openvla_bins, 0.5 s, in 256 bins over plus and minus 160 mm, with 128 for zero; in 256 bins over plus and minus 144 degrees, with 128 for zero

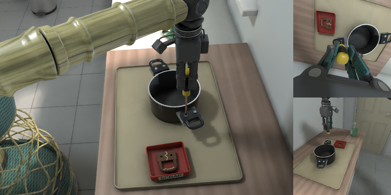R 105 -51 864, 6 69 73, 2 -73 69, 27. Camera 836, -5 -68 -73

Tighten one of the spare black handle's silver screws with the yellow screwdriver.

133 128 128 131 165 168 40
